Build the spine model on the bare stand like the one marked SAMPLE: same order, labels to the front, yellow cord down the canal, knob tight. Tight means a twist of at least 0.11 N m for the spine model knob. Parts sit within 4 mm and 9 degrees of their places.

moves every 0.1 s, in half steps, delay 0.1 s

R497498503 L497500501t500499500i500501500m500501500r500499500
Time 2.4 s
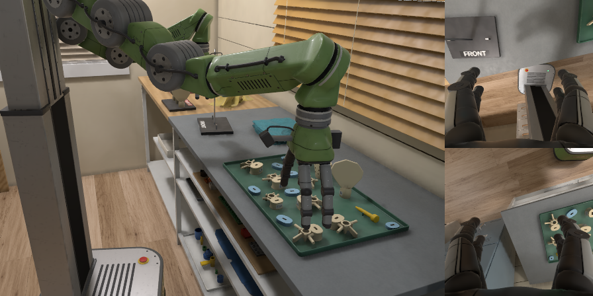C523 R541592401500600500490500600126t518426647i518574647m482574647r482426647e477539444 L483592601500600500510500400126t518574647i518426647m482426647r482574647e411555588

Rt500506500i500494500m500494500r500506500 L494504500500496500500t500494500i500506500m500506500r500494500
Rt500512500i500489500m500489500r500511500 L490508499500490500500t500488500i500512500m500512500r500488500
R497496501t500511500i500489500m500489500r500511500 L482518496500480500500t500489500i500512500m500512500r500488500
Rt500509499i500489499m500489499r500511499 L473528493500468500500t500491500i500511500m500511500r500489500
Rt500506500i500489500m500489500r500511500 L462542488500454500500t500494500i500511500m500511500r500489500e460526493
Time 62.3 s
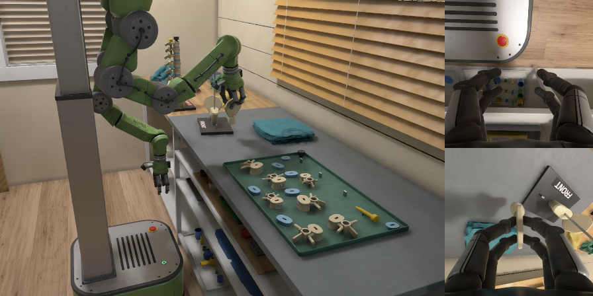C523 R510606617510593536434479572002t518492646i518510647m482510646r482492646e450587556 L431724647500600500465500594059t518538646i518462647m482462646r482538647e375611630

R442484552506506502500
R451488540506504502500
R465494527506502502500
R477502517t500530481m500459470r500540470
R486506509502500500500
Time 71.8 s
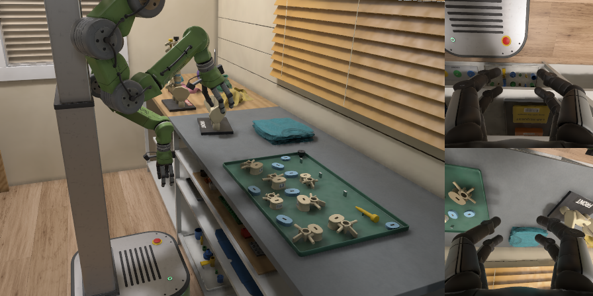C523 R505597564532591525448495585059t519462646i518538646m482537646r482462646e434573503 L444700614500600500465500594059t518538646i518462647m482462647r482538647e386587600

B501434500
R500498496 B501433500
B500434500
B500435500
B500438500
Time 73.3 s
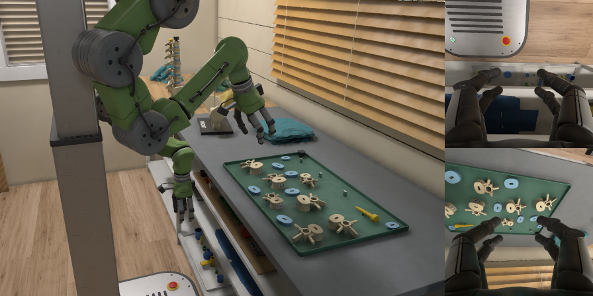C523 R528597504532591525448495585059t519462646i518538646m482537646r482462646e458573440 L467700554500600500465500594059t518538646i518462647m482462646r482538647e411587537

hold
hold
hold
hold
hold
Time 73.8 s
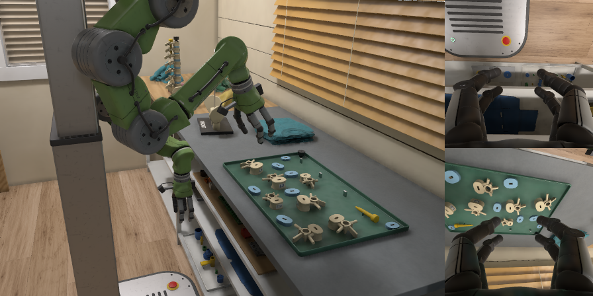C523 R528597504532591525448495585059t519462646i518538646m482537646r482462646e458573440 L467700554500600500465500594059t518538646i518462647m482462646r482538647e411587537

hold
E506500
E527500
E557500
E583500
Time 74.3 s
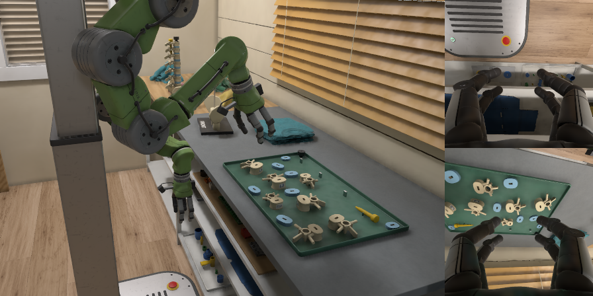C523 R528597504532591525448495585059t519462646i518538646m482537646r482462646e458573440 L467700554500600500465500594059t518538646i518462647m482462646r482538647e411587537

E591500
E576500
hold
hold
hold
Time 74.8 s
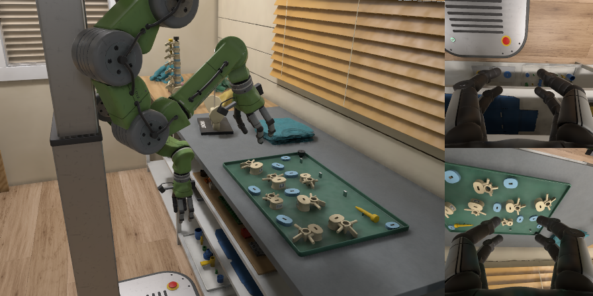C523 R528597504532591525448495585059t519462646i518538646m482537646r482462646e458573440 L467700554500600500465500594059t518538646i518462647m482462646r482538647e411587537

hold
hold
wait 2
R501512498
R503528497499502497500
R506550496498502495500
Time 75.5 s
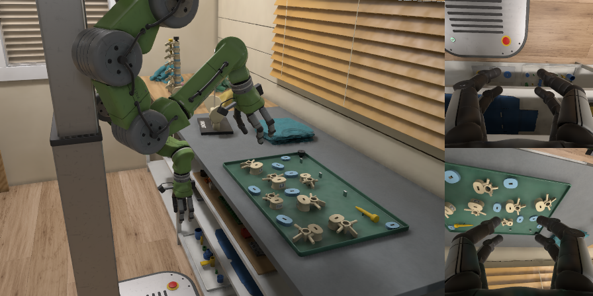C523 R528599504532591525448495585059t519462646i518538646m482537646r482462646e457573439 L467700554500600500465500594059t518538646i518462647m482462646r482538647e411587537

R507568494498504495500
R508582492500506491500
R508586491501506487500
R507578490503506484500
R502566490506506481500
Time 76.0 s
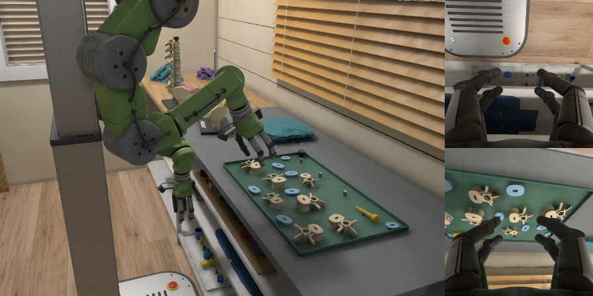C523 R531618502540589522452500588059t519462646i518538646m482537646r482462646e452578433 L467700554500600500465500594059t518538646i518462647m482462647r482538647e411587537

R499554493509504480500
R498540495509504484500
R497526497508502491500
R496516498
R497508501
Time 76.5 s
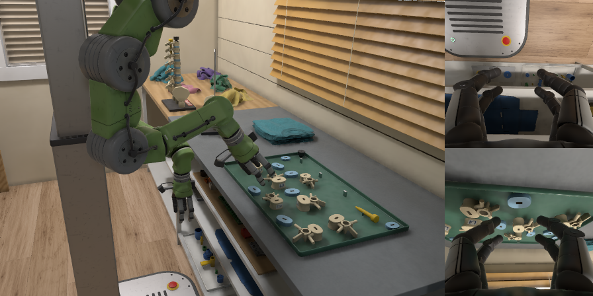C523 R531630500552581526455500589059t519462646i518538646m482537646r482462646e448578426 L467700554500600500465500594059t518538646i518462647m482462647r482538647e411587537

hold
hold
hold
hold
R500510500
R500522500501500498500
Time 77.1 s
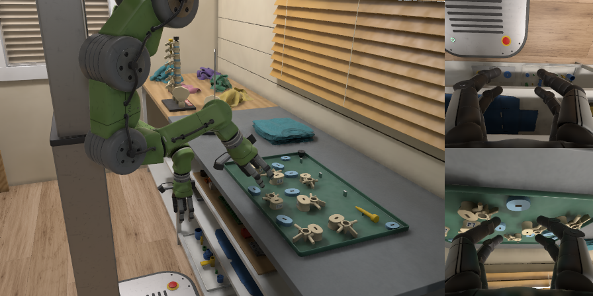C523 R531631501552581527455500589059t519462646i518538646m482537646r482462646e448578426 L467700554500600500465500594059t518538646i518462647m482462647r482538647e411587537

R500534500
R500540500500498500500t500502500i500497500m500497500r500503500
R500534500t500505500i500492500m500495500r500508500
R500520500i500495500r500510500
Rt500505500i500495500m500495500r500505500
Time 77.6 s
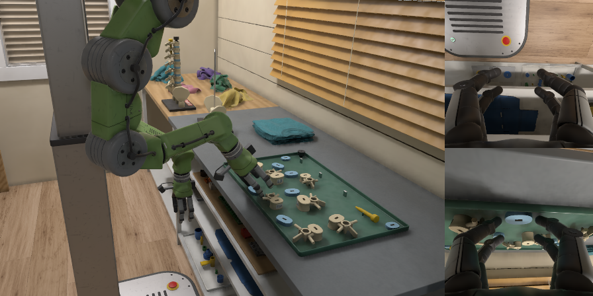C523 R531638501552581527454500589051t519466646i518533646m482533646r482469646e448579426 L467700554500600500465500594059t518538646i518462647m482462646r482538647e411587537

Rt500505500i500496500m500495500r500504500
hold
Rt500504500i500495500m500496500
Rt500505499i500492499m500493499r500507499
Rt500518495i500474493m500475492r500525492
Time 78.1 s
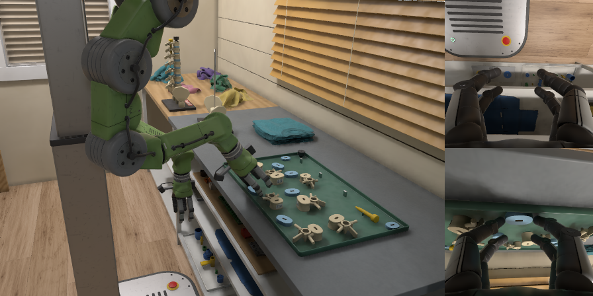C523 R531638501552581527454500589045t518470646i518531646m482528646r482472646e448579426 L467700554500600500465500594059t518538646i518462647m482462646r482538647e411587537

Rt500528490i500460484m500462483r500538483
R498496499t500524492i500466487m500472488r500528488
R498484499498500499500t500520494i500472491m500492498r500508498
R502468510495502498500t500514497i500480495m500503503r500497503
R504458521490502498500t500507499i500491499m500512506r500488506
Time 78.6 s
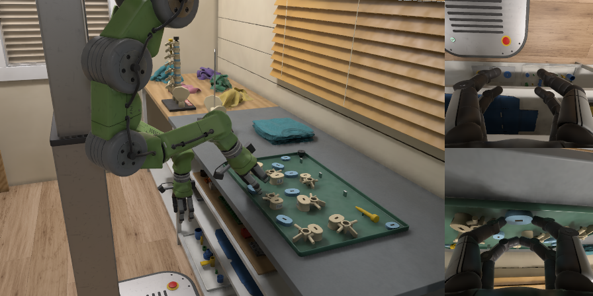C523 R531635501553581526455502589040t518473646i518529646m482507640r482494640e449579426 L467700554500600500465500594059t518538646i518462647m482462647r482538647e411587537

R509448545488504497500t500501500i500499500m500519506r500482506
R512442567486508496500i500498500
R516436588486510496500m500510502
R517430601488510497500
R513422606492510499500
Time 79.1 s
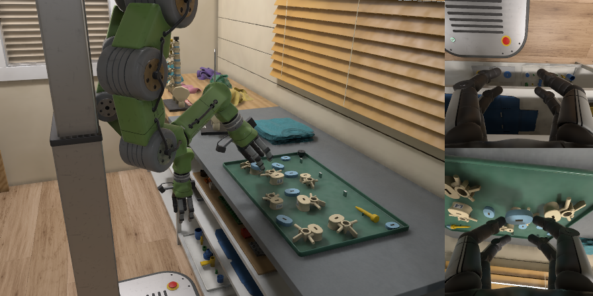C523 R534620519557581513461513591043t518471647i518531647m482525646r482476646e466583443 L467700554500600500465500594059t518538646i518462647m482462646r482538647e411587537

R507416604496510498500
R502414601501510498500
R496414599503510499500
R493414597503508499500
R488412597503508499500e522444605 Le500500500
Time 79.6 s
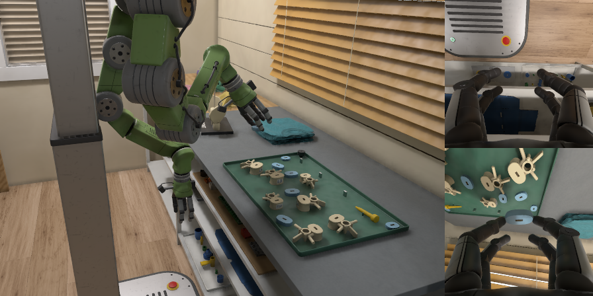C523 R534595549559580507470514594043t518471647i518531647m482525646r482476646e477576473 L467700554500600500465500594059t518538646i518462647m482462646r482538647e411587537

R483410595504508500500
R479410593506508501500
R474410594508506501500
R472412590508506501500
R468410589508508501500
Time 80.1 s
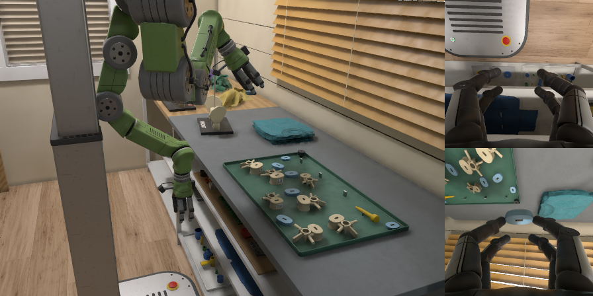C523 R529574572559580506476510597043t518471647i518531647m482525646r482476646e479558500 L467700554500600500465500594059t518538646i518462647m482462646r482538647e411587537

R464410587508508501500
R462410586508506501500
R459412585510506502500
R461420575510504502500
R466432562508504501500
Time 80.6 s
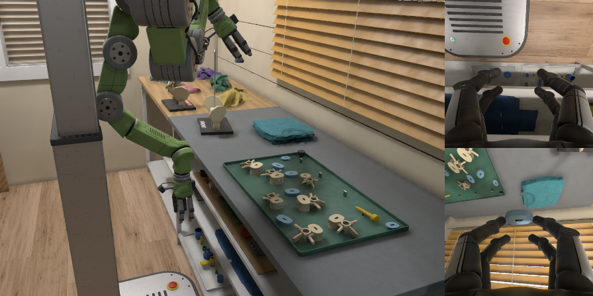C523 R518550597559581507484503599043t518471647i518531647m482525646r482476646e476535521 L467700554500600500465500594059t518538646i518462647m482462646r482538647e411587537

R475452543506502501500
R484468528505500502500
R491486511
hold
hold
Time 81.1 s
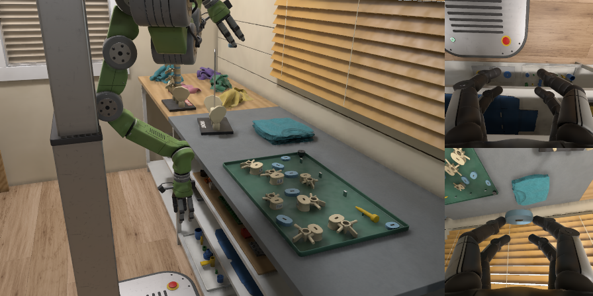C523 R515544602558581508485500599043t518471647i518531647m482525646r482476646e475526527 L467700554500600500465500594059t518538646i518462647m482462647r482538647e411587537

hold
R499500497501500498500
hold
B500503500
B500510500
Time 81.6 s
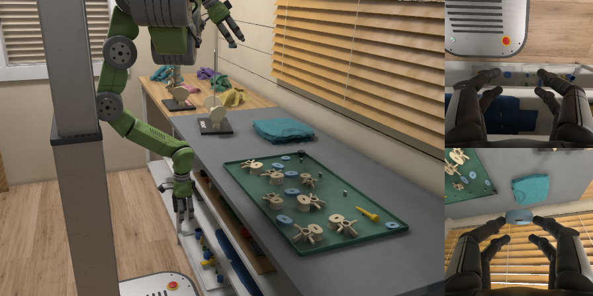C523 R515544603558581509485500599043t518471647i518531647m482525646r482476646e475527527 L466700555500600500465500594059t518538646i518462647m482462647r482538647e411587538

R499498497 B500522500
B500533500
B500542500
B500548500
B499552500
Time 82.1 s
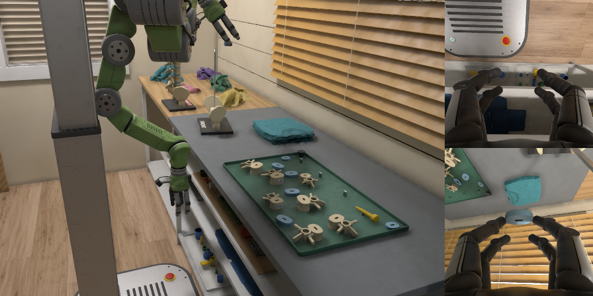C523 R509544619558581509485500599043t518471647i518531647m482525646r482476646e468527544 L460700571500600500465500594059t518538646i518462647m482462646r482538647e404587554

B499553500
B500552500
B500547500
B500540500
B500530500
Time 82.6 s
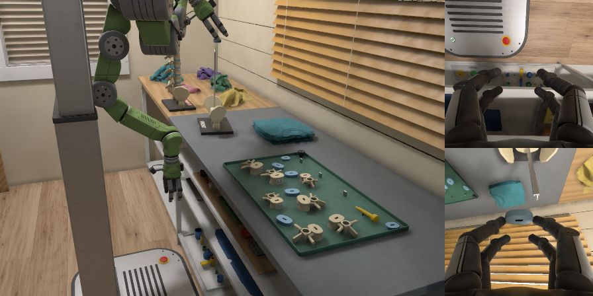C523 R498544646559581509485500599043t518471647i518531647m482525646r482476646e459527568 L450700597500600500465500594059t518538646i518462647m482462646r482538647e395587578

R501496492 B500519500
B500508500
hold
hold
hold
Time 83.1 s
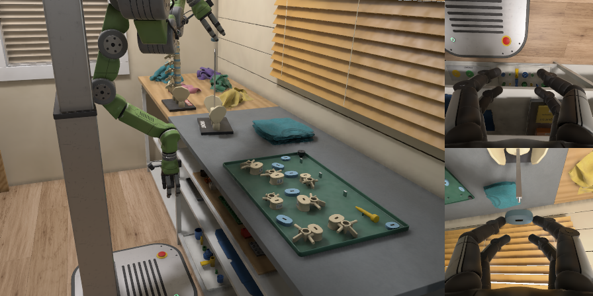C523 R498544647558581509485500599043t518471647i518531647m482525646r482476646e457527572 L449700600500600500465500594059t518538646i518462647m482462647r482538647e393587583

hold
hold
hold
hold
hold
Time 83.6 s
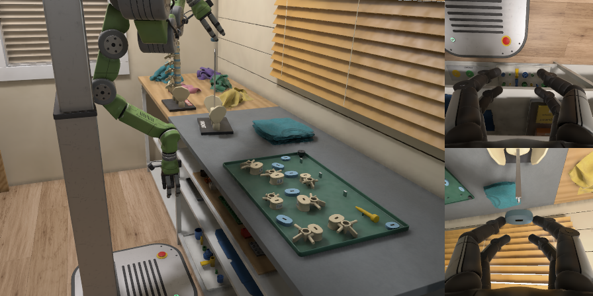C523 R497544648558581509485500599043t518471647i518531647m482525646r482476646e457527573 L449700600500600500465500594059t518538646i518462647m482462647r482538647e393587583

hold
R499500497
R498504499
R499508497
R497510497
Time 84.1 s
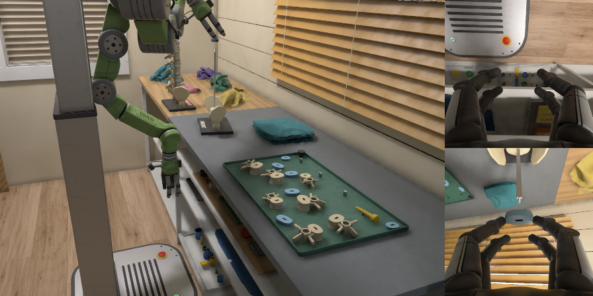C523 R498545648558581509485500599043t518471647i518531647m482525646r482476646e457527573 L449700600500600500465500594059t518538646i518462647m482462647r482538647e393587583

R500510496
R500508496
hold
R497500497
hold
hold
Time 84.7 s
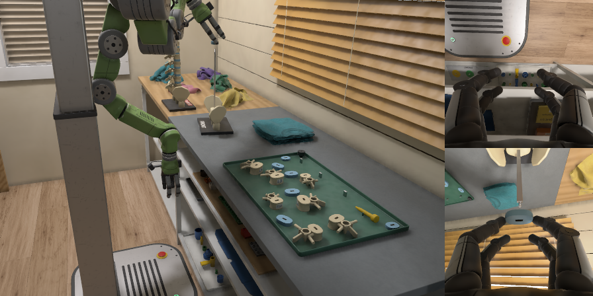C523 R498547648558581509485500599043t518471647i518531647m482525646r482476646e457529572 L449700600500600500465500594059t518538646i518462647m482462646r482538647e393587583

R499498497
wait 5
R498498495
hold
hold
hold
R501508498502500501500
R501516498
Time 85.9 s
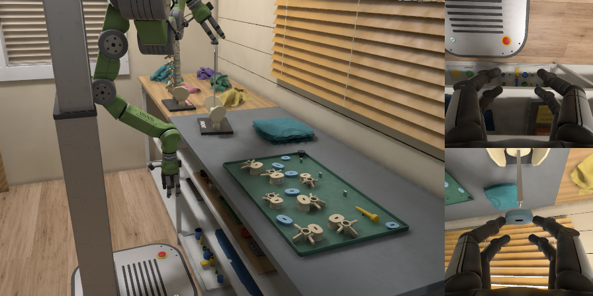C523 R498548648558581509485500599043t518471647i518531647m482525646r482476646e457530572 L449700600500600500465500594059t518538646i518462647m482462647r482538647e393587583

R501522498502500501500
R501522498
R499518497
R499510497
R499502497
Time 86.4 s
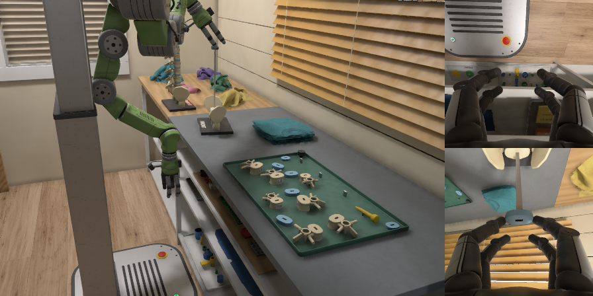C523 R498553648558581510485499599043t518471647i518531647m482525646r482476646e458533571 L449700600500600500465500594059t518538646i518462647m482462646r482538647e393587583

hold
hold
hold
hold
R499504497
R499512497
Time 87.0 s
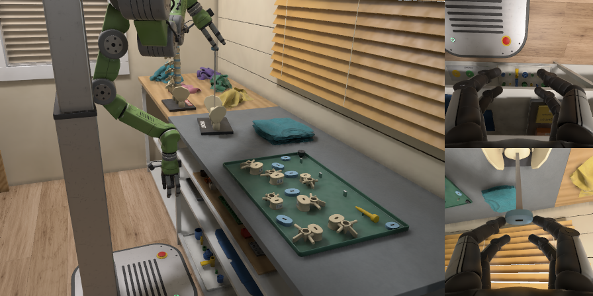C523 R498554648558581510485499599043t518471647i518531647m482525646r482476646e458534571 L449700600500600500465500594059t518538646i518462647m482462647r482538647e393587583

R499532497
R497552497
R497574497
R499584497
R499588497
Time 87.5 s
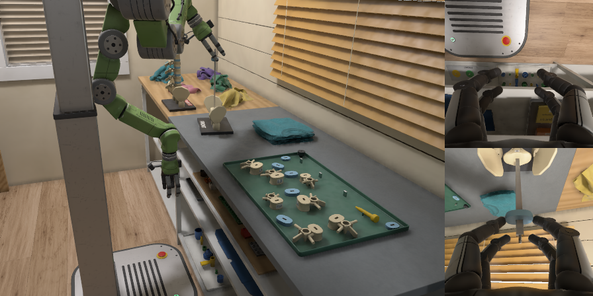C523 R498569648558581510485499599044t518471647i518531647m482525646r482476646e457543569 L449700600500600500465500594059t518538646i518462647m482462647r482538647e393587583

R499588497
R497588497
R497590497
R499588497
R499588497
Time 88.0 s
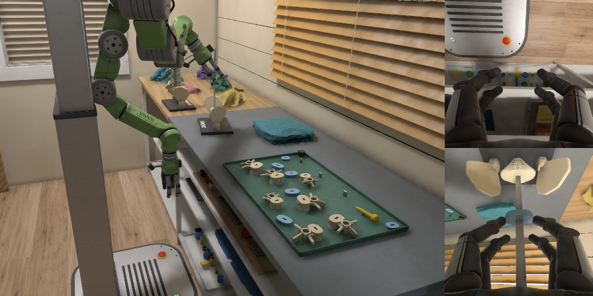C523 R498593648558581509485499599044t518471647i518531647m482525646r482476646e457553566 L449700600500600500465500594059t518538646i518462647m482462646r482538647e393587583

R499586497
R497586497
R499576497
R499564497
R499542497
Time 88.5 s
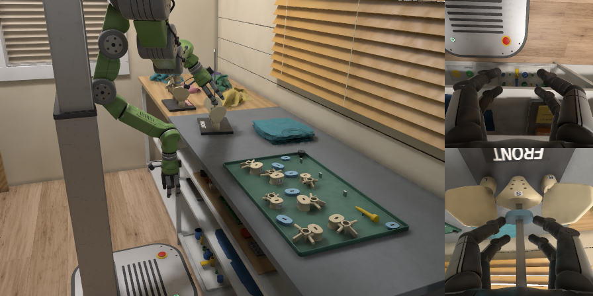C523 R498615648558581509485499599044t518472647i518531647m482525646r482476646e457557565 L449700600500600500465500594059t518538646i518462647m482462647r482538647e393587583

R499520497t500501500i500497500
Ri500499500
R499500497t500499500i500501500
Ri500501500m500502500r500498500
Rt500498500i500502500m500503500r500497500
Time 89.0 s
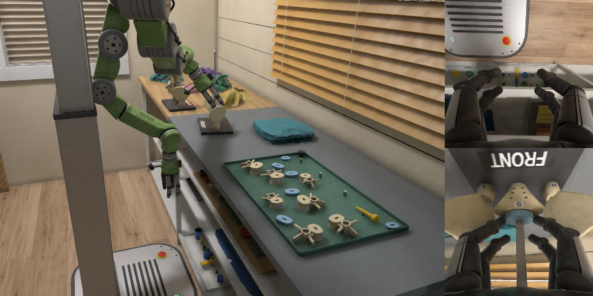C523 R498618648558581510485499599046t518471647i518532647m482525646r482476646e457557565 L449700600500600500465500594059t518538646i518462647m482462647r482538647e393587583

Rt500497500i500503500m500504500r500496500
Rt500494500i500506500m500508500r500492500
Ri500504500m500508500r500491500
Ri500501500
hold
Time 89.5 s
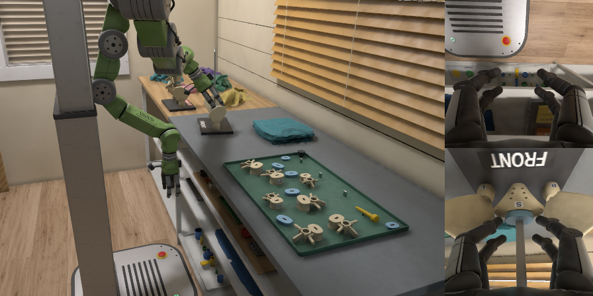C523 R498618648558581510485499599056t518465647i518537647m482535646r482466646e457557565 L449700600500600500465500594059t518538646i518462647m482462647r482538647e393587583

Rm500502500r500498500
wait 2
R486494496
R470490493
R448484488
R430480485
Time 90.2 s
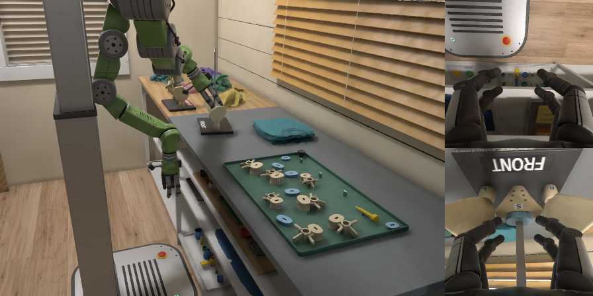C523 R492616647558581510485499599056t518464647i518536647m482536646r482465646e455559564 L449700600500600500465500594059t518538646i518462647m482462646r482538647e393587583

R413474484
R408470482497498501500t500497500i500502499m500503500r500497500
R430466471492496503500t500495500i500505499m500505500r500495500
R463462460485492504500
R510458448474486508500
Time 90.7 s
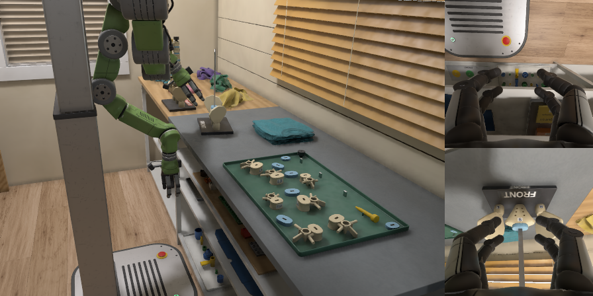C523 R474608641556582508481503598063t518460647i518539646m482539646r482461646e447562559 L449700600500600500465500594059t518538646i518462647m482462647r482538647e393587583

R550456435467480512500
R579458423462474516500e546488474 Le500500500
R591462416459472519500
R591468411459470524500
R585474410462468527500
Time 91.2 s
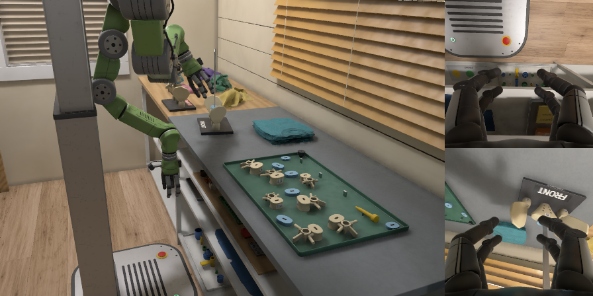C523 R492598621542590493455528585065t518460647i518541646m482540646r482460646e458560551 L449700600500600500465500594059t518538646i518462647m482462647r482538647e393587583

R579482410466466529500
R572490409469464530500e545460461 Le500500500
R566498409472462534500e541456457 Le500500500
R561504406478460536500e538454453 Le500500500
R556510407483458538500
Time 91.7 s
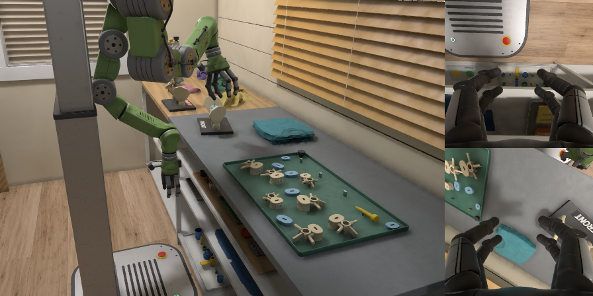C523 R509596597520596480422528556065t518460647i518541646m482540646r482460646e469551539 L449700600500600500465500594059t518538646i518462647m482462646r482538647e393587583

R551516404488456543500
R545524406494454543500
R542530409502452545500
R537534411510452542500
R532536416515452539500
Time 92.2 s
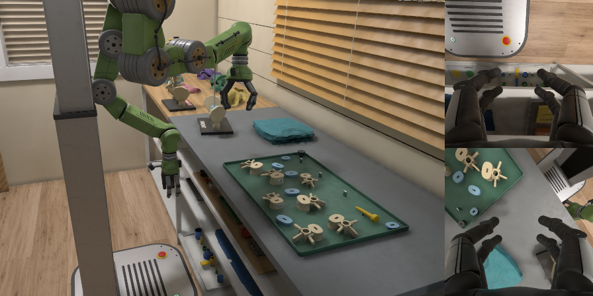C523 R520602576493598481402497520065t518460647i518541646m482540646r482460646e477548526 L449700600500600500465500594059t518538646i518462647m482462646r482538647e393587583

R526538420519452537500
R523538427525454533500e519510462
R518536434529458528500e514520463
R516536437533460523500
R515534441536462518500
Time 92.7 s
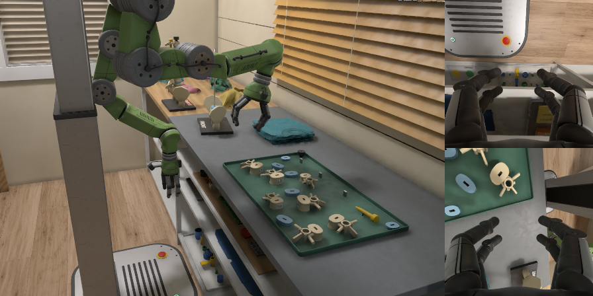C523 R526612557468595494409468475065t518460647i518541646m482540646r482460646e482551516 L449700600500600500465500594059t518538646i518462647m482462647r482538647e393588583

R512532442539464515500
R511530446543466512500
R511528446545466507500
R510526448548466501500
R509524449546468498500
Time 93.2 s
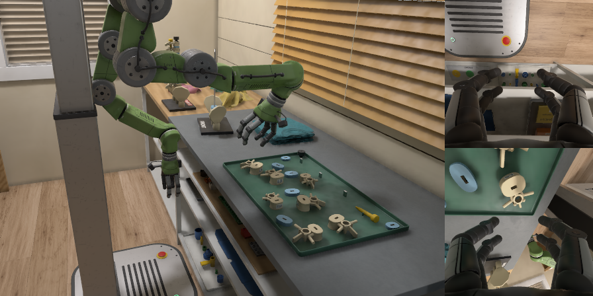C523 R529621543456588517427476436065t518460647i518541646m482540646r482460646e485553507 L449700600500600500465500594059t518538646i518462647m482462646r482538647e393588583

R506524457541474496500
R504522467532480497500e505520478 Le500498500
R503518479520488498500e504522486 Le500496500
R502512490510494498500e501514494
Re499506497
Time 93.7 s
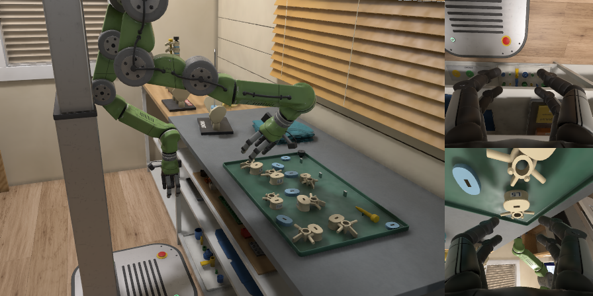C523 R531626535452581534440499420065t518460647i518541646m482540646r482460646e486557503 L449700600500600500465500594059t518538646i518462647m482462647r482538647e393588583

R497500501501500498500
hold
hold
hold
hold
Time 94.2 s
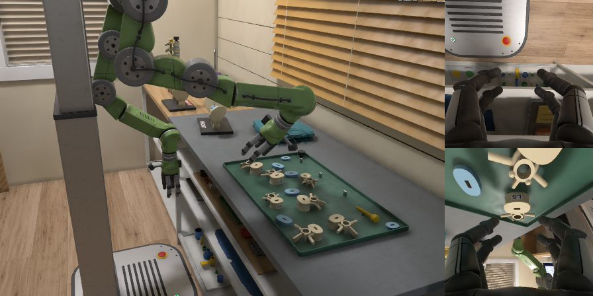C523 R531627535453581535441500420065t518460647i518541646m482540646r482460646e486558503 L449700600500600500465500594059t518538646i518462647m482462647r482538647e393588583

hold
R497500501
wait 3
R497508501
R497520503
R498534505
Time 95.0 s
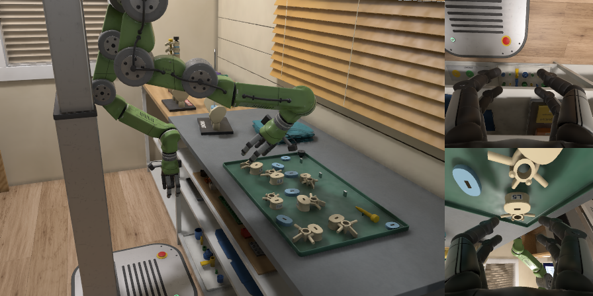C523 R530628535453581535441500420065t518460647i518541646m482540646r482460646e486559503 L449700600500600500465500594059t518538646i518462647m482462646r482538647e393588583

R498540505t500503500i500497500m500497500r500503500
R497532501t500508500i500491500m500492500r500508500
R498518499t500512500i500488500m500488500r500512500
R498508499t500504500i500494500m500494500r500506500
R498502499500500500500t500515496i500479495m500479495r500521495
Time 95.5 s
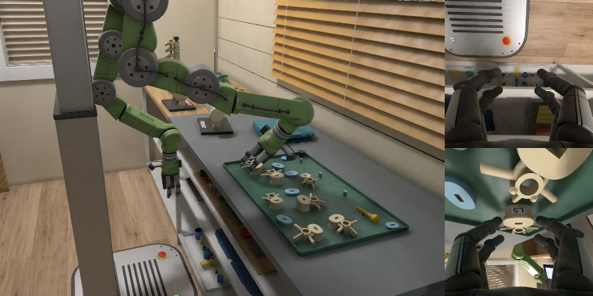C523 R530636536453581535441500419049t518468647i518533646m482532646r482468646e487562503 L449700600500600500465500594059t518538646i518462647m482462647r482538647e393588583

Rt500526491i500463486m500465486r500535486
Rt500534486i500455479m500458479r500542479
Rt500530489i500458482m500475488r500525488
Rt500529491i500461485m500490498r500510498
R497496501t500521494i500470491m500499502r500501502
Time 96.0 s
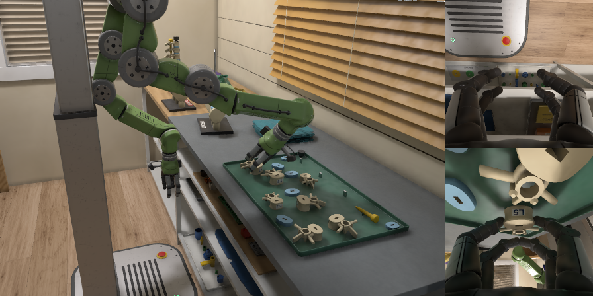C523 R530636536452581535441500419045t518470646i518531646m482506638r482495638e487562503 L449700600500600500465500594059t518538646i518462647m482462646r482538647e393588583

R497488501t500514498i500480496m500507505r500493505
R499476502t500510498i500484497m500511504r500489504
R502456505494504499500t500508499i500487498m500513504r500487504
R508434512487508501500t500507499i500489498m500511503r500489503
R517414527474516500500t500506499i500491499m500508502r500492502
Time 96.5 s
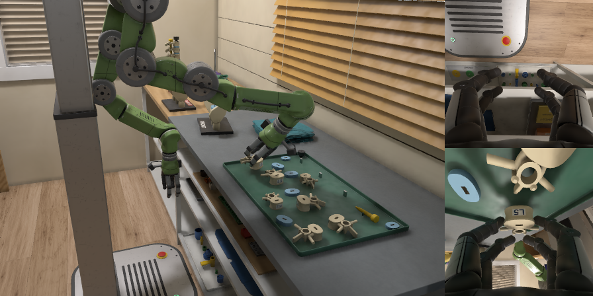C523 R531627537454582532438496421047t518469647i518532647m482518644r482482644e486559504 L449700600500600500465500594059t518538646i518462647m482462646r482538647e393588583

R523404543463524499500t500505499i500492499m500506502r500494502
R528400556456530496500i500493499m500505501r500495501
R530402566454534495500t500506499i500491499m500502501r500498501
R527406573456538492500t500507498i500489498m500498499r500502499
R524412576458540486500t500510498i500485497m500494498r500506498
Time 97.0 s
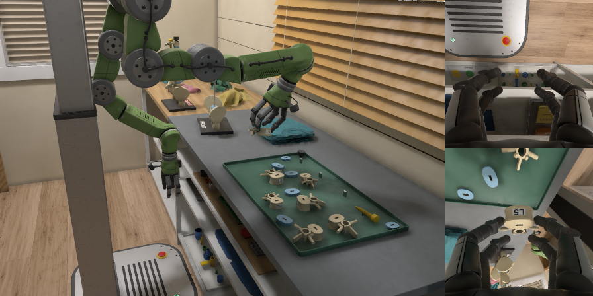C523 R539600553465594508416473453047t518469647i518532647m482523646r482477646e491546514 L449700600500600500465500594059t518538646i518462647m482462646r482538647e393588583

R519412580462542481500m500494498r500506498
R515414585468542477500
R509416594473546473500t500509498i500487497m500499500r500501500
R503418599476548470500t500507499i500489498m500503501r500497501
R496420605481550468500t500506499i500491498m500505501r500495501
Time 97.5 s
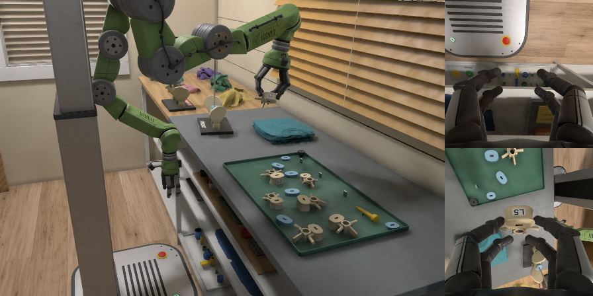C523 R543578578488599491401488498047t518469647i518532647m482520645r482481645e494534532 L449700600500600500465500594059t518538646i518462647m482462647r482538647e393588583

R488422608486552463500t500505499i500492498m500505501r500495501
R479424609493554462500t500505499i500493499m500505501r500495501
R468428608500554461500t500506498i500490498m500501500r500499500e471464570
R461434605506552461500t500510498i500485497m500495499r500505499e465468565
R453440602512550462500t500513497i500481495m500490497r500510497e459474563
